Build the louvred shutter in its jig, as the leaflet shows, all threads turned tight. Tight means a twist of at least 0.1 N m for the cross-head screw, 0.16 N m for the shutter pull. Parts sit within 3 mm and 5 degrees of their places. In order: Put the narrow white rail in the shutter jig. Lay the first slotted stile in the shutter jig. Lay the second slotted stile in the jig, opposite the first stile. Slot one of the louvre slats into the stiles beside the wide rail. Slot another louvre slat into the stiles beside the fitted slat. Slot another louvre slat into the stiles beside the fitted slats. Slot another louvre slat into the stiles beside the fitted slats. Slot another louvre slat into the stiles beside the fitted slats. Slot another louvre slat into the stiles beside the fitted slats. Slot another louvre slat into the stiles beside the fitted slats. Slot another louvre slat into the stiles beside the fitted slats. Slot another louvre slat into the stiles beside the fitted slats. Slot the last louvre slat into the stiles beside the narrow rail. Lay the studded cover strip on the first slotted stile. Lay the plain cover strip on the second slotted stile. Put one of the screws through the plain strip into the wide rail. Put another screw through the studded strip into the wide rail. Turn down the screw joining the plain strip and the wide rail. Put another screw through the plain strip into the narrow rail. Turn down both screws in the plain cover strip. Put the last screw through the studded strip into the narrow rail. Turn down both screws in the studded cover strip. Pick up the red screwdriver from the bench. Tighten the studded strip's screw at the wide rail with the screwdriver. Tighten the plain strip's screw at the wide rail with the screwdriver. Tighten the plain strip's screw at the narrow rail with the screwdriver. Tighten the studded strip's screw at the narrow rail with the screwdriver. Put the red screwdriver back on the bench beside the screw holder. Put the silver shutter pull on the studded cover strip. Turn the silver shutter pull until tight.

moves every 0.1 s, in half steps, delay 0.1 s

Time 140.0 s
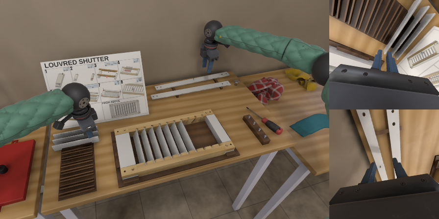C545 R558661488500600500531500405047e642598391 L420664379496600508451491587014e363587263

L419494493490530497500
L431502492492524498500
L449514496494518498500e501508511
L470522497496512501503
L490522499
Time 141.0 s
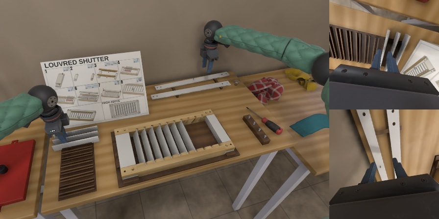C545 R558661488500600500531500405047e642597391 L400670377500600500473500596017e361591258

hold
hold
hold
L504496499
L506496500
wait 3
L502510499
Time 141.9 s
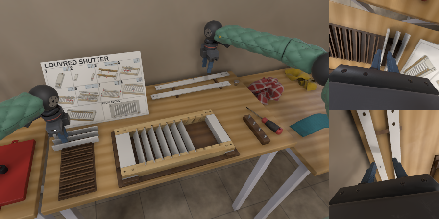C545 R558661489500600500531500405047e642597391 L401670378500600500473500596017e361591259

L502526499
L502534499
L501530498
L502522499
L502516499
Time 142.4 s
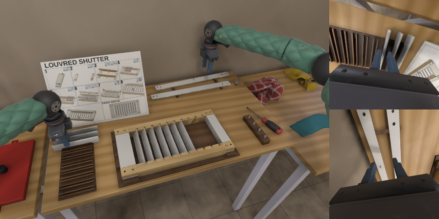C545 R558661489500600500531500405047e642597391 L401677378500600500473500596017e361594260

L502506499500500500500
hold
hold
L502496499500500500483
hold
hold
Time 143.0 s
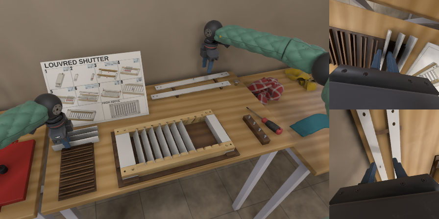C545 R558661488500600500531500405047e642597391 L401679378500600500473500596017e361595260

hold
hold
hold
L502484499e506490516
L502462499
L511438499500498500500
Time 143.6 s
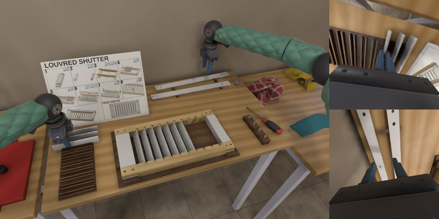C545 R558661489500600500531500405047e642597391 L401679378500600500473500596005e361594260

L525422499502494501500
L551430503506484502500e510474522
L584464504510474503500e514476537
L607486506512470503500e518478551
L612496508513468506500
